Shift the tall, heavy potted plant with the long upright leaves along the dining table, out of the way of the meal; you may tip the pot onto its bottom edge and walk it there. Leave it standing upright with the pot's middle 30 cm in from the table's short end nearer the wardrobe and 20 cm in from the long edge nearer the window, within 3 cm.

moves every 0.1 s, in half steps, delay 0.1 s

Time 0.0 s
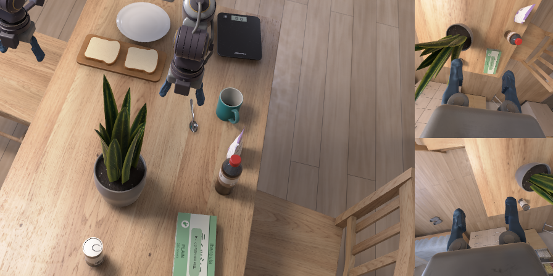C559 R425735439500600500598500481072e404663493 L519727411500600500598500481072e528658475

hold
L503512503498504501500
L508530510495508504500
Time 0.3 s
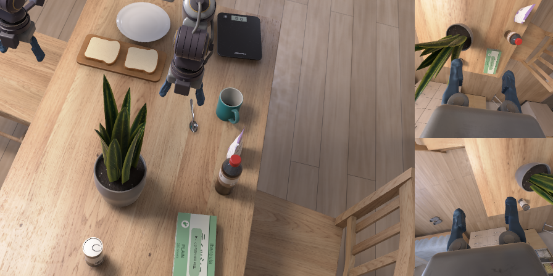C559 R425735439500600500598500481072e404663493 L519727411500600500598500481072e528658475

L516560518488516508500
L521590525483526512500
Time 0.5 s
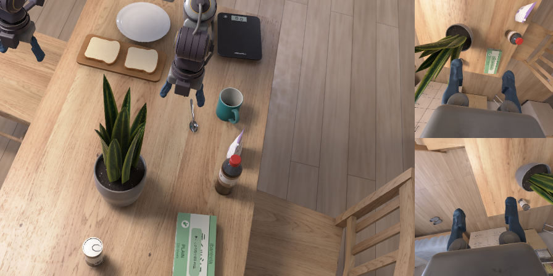C559 R424735439500600500598500481072e404663493 L520731412498600498597501477072e529657476

L522612529478532516500
L520626529476534518500
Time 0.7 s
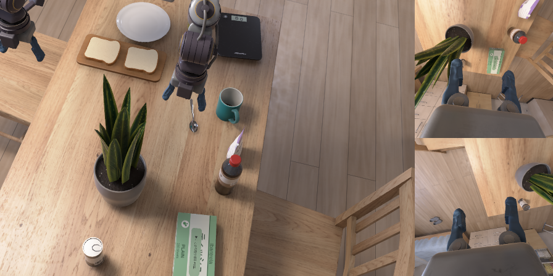C559 R424735439500600500598500481072e404663493 L522739413494600493595503469072e531657476

L513632527475534519500
L507634523473534521500
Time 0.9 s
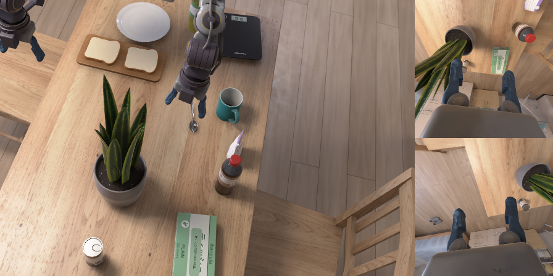C559 R424735439500600500598500481072e404663493 L523749416488599488592506460072e533658474

L499634517473534521500
L494636513473534521500
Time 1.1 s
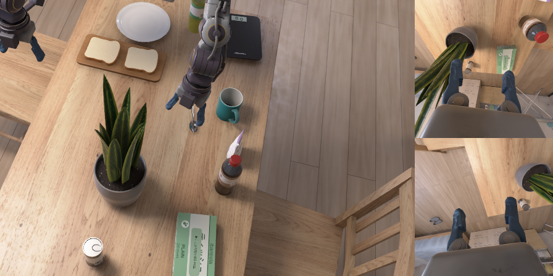C559 R424735439500600500598500481072e404663493 L523759417481597482587508452072e536661469

L483636507473532519500
L478636503471532520500
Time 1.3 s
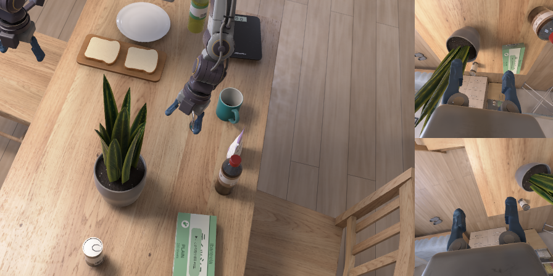C559 R424735439500600500598500481072e404663493 L522770418474594478582509443072e538667463

L473634500473530519500
L470634497473530521500
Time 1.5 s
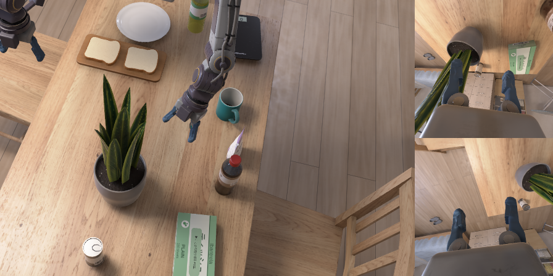C559 R424735439500600500598500481072e405663493 L520780418467591474576509436072e541675456

L467634494473528519500
L465634495473528519500
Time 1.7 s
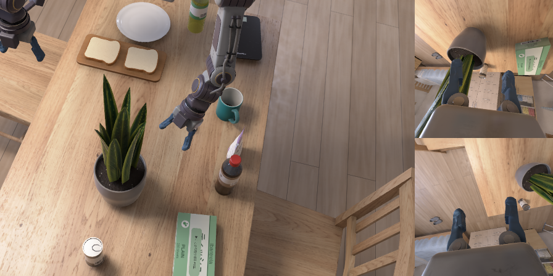C559 R424735439500600500598500481072e405663493 L517791417460587471570509429072e543685450

L465634495473528519500
L465634495473528519500
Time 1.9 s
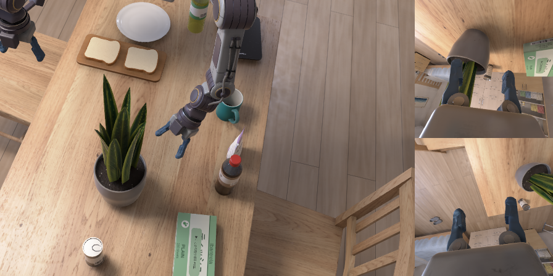C559 R424735439500600500598500481072e405663493 L515798417455584469566507425072e544691448

L467624496475526519500
L472610497478522516500
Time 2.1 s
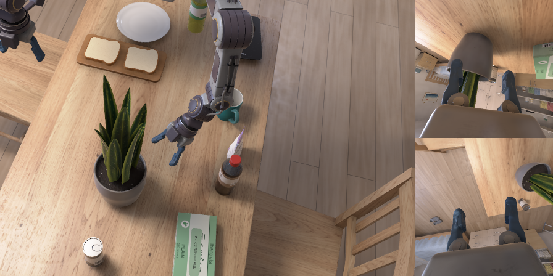C559 R424735439500600500598500481072e405663493 L512811416447578466558505419072e546710444

L479590499481518512500
L484570501486514509500
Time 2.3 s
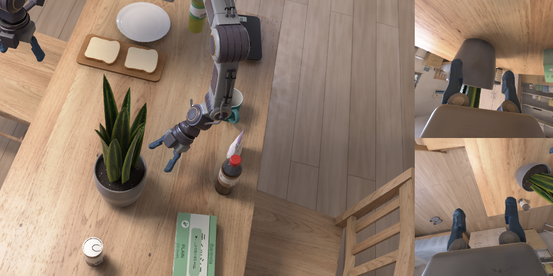C559 R424735439500600500598500481072e405663493 L510819416442574465554502416072e546720444

L490546501490510508500
hold
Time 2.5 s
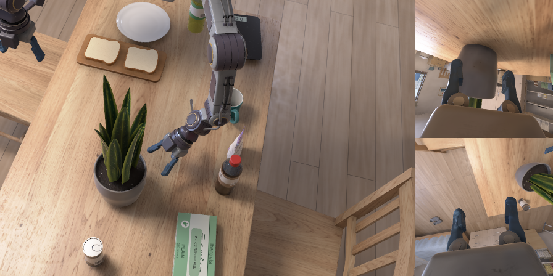C559 R424735439500600500598500481072e405663493 L509823416440572465551501414072e546726445

hold
hold
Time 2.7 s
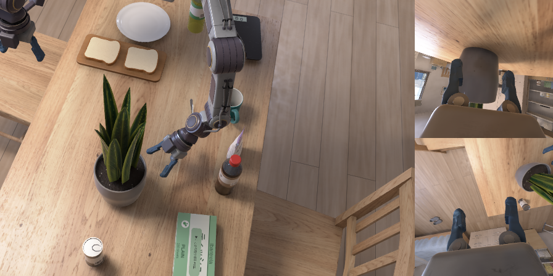C559 R424735439500600500598500481072e405663493 L509824416439571465550500413072e546727445

hold
L497502499
L485508492
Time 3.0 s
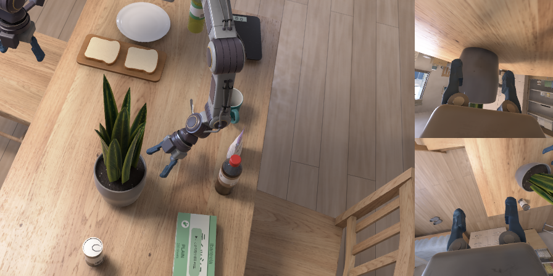C559 R424735439500600500598500481072e404663493 L509824416439571465550500413072e546728446

L467512483
L452518476
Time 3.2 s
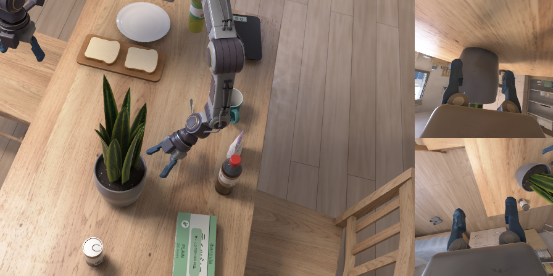C559 R425735439500600500598500481072e404663493 L508825415439571465550500413072e545729446

L444520470
L444518470
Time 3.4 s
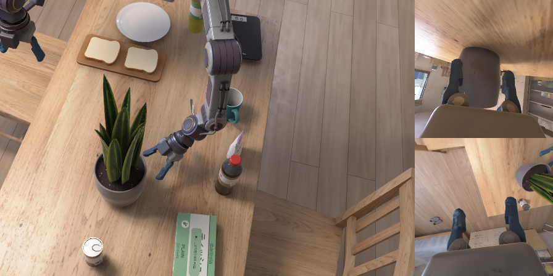C559 R424735439500600500598500481072e405663493 L504826413438571465550500413072e542731446

L448514475
L446508482
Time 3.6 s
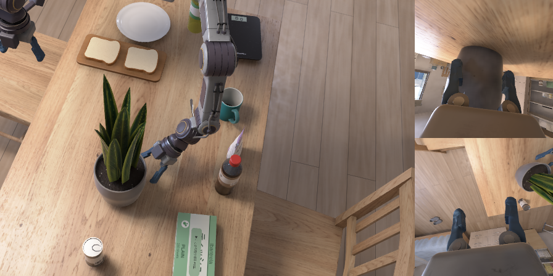C559 R424735439500600500598500481072e405663493 L500828411438571465550500413072e541732446

L442502489
L425500489
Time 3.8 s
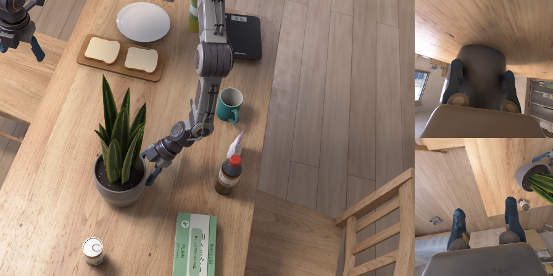C559 R425735439500600500598500481072e405663493 L497829410439571465550500413072e537733446

L407498492
L398498495
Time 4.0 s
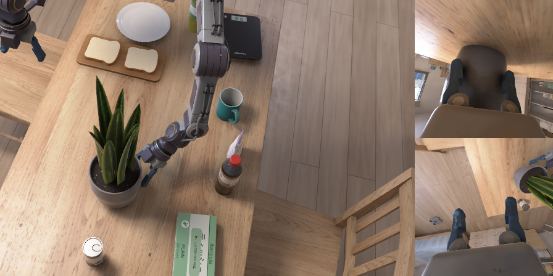C559 R425735439500600500598500481072e405663493 L491829409439571465550500414072e534734446

L390498498
L389498496
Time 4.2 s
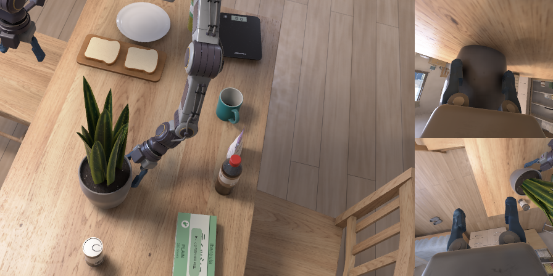C559 R425735439500600500598500481072e405663493 L486829408439571465550500414072e532734446

L394498497
L406496497
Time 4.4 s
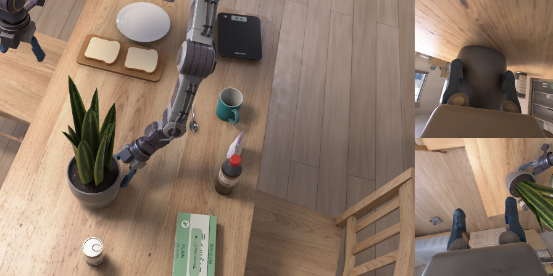C559 R425735439500600500598500481072e405663493 L475829408439571465550500414072e524736447

L420496499
L437496499
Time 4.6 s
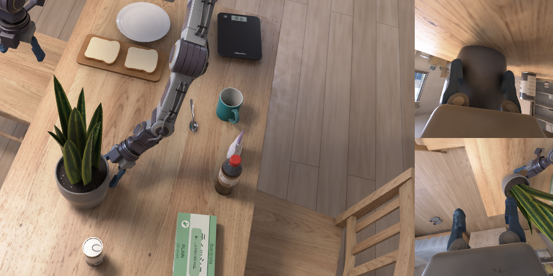C559 R425735439500600500598500481072e405663493 L468829408439571465550501414072e521737448

L453496498
L470496499
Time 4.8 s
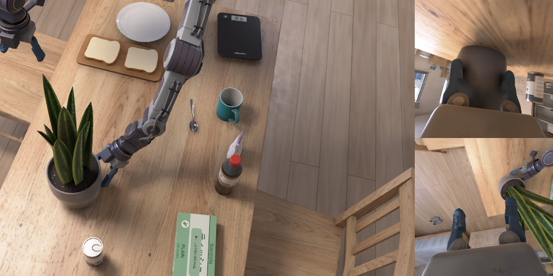C559 R425735439500600500598500481072e405663493 L464829408439571465550500414072e518738449

hold
hold
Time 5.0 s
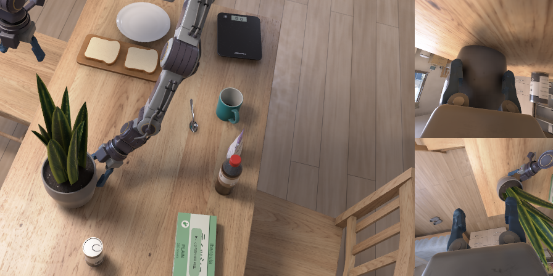C559 R425735439500600500598500481072e405663493 L462829408439571465551500414072e518738450

hold
hold
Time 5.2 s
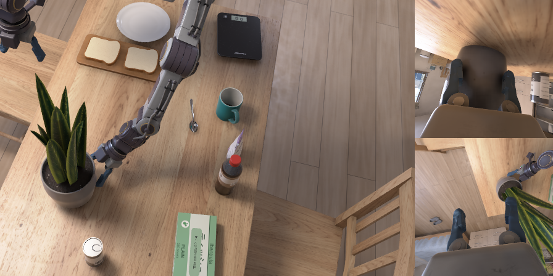C559 R425735439500600500598500481072e405663493 L462829408439571465551500414072e518738450

L506494506
L522488516
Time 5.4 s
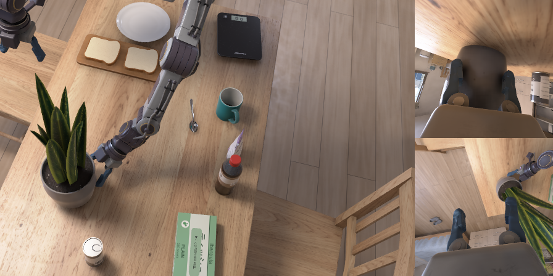C559 R425735439500600500598500481072e404663493 L462829408439571465551500414072e518738450

L545476529
L569464539e550436471
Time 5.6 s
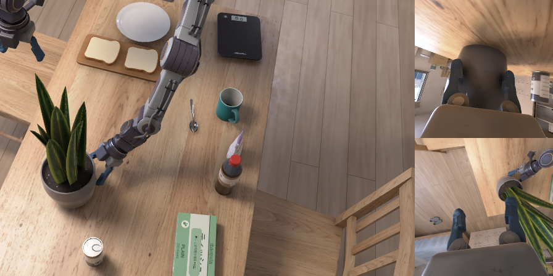C559 R424735439500600500598500480072e404663493 L464827410439571465550500413072e519735448

L579450542
L577440542
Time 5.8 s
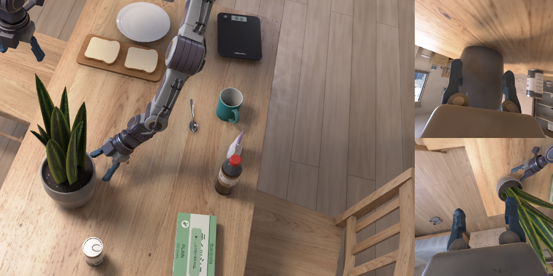C559 R424735439500600500598500481072e404663493 L470824413439571464550500413072e523729445

L564442536
L549450528
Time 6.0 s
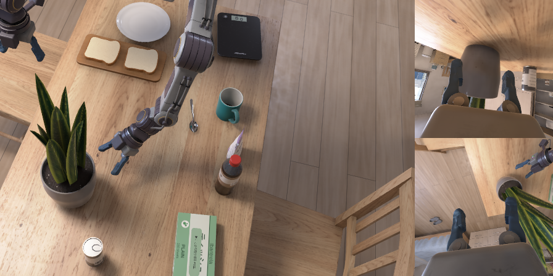C559 R424735439500600500598500481072e404663493 L475820415439571464550500413072e526726444

L529466518
L516482510
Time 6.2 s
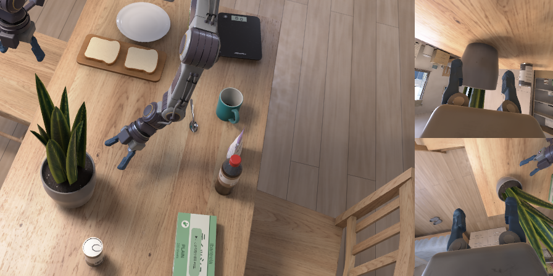C559 R424735439500600500598500481072e404663493 L479816418439571464550500413072e529719443

hold
hold
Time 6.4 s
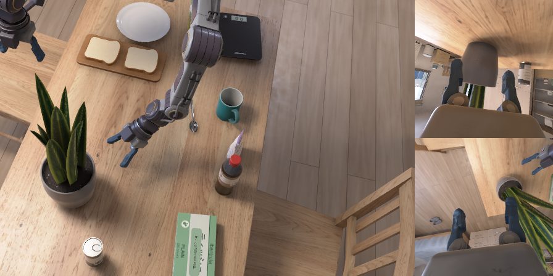C559 R424735439500600500598500481072e404663493 L479815418439571465550500413072e530719443

hold
hold
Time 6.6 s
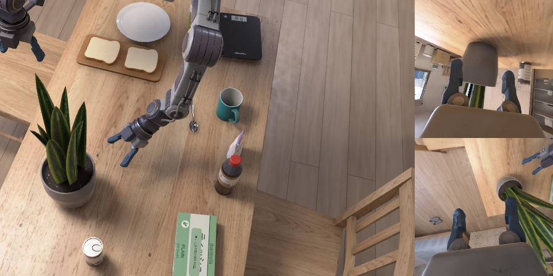C559 R424735439500600500598500481072e404663493 L480815418439571465550500413072e530718443

hold
hold
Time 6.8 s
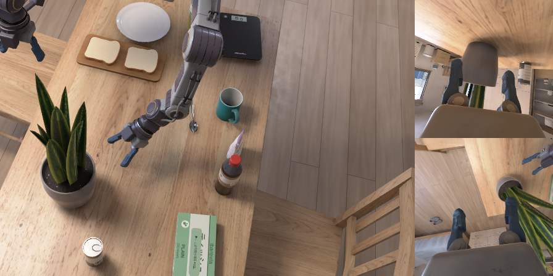C559 R424735439500600500598500481072e404663493 L480815418439571465550500413072e530718443

hold
hold
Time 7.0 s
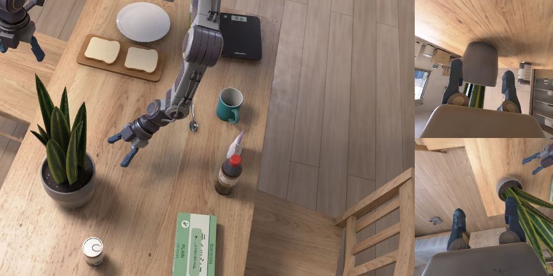C559 R424735439500600500598500481072e404663493 L480815418439571465550500413072e530718443

hold
hold
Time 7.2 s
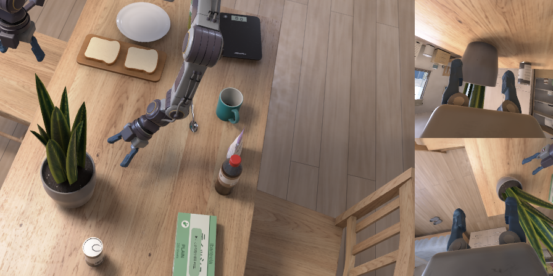C559 R424735439500600500598500481072e404663493 L480815418439571465550500413072e530718443

done
